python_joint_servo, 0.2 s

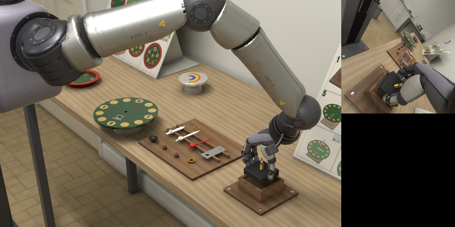R joints 118 35 -17 76 31 -66 -151, 421 -356 68, 1 0 -100, -1 100 0, 51, tips 14 5 105, 17 68 105, 4 68 105, -10 69 102. Torso joints 828. Base. Camera -325 -1058 747, 52 72 -47, 80 -60 -4
arm.servo_j([2.067, 0.616, -0.305, 1.332, 0.544, -1.145, -2.627])
arm.gripper.move(0.051)
arm.move_thumb(0.014, 0.005, 0.105)
arm.move_index(0.017, 0.068, 0.105)
arm.move_middle(0.004, 0.068, 0.105)
arm.move_ring(-0.010, 0.069, 0.102)
torso.move(0.828)
base.move(0.000, 0.000, 0.000)

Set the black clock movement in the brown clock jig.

arm.servo_j([2.059, 0.617, -0.300, 1.328, 0.546, -1.143, -2.627])
arm.gripper.move(0.036)
arm.move_thumb(0.014, 0.029, 0.101)
arm.move_index(0.018, 0.056, 0.103)
arm.move_middle(0.003, 0.061, 0.104)
arm.move_ring(-0.010, 0.066, 0.102)
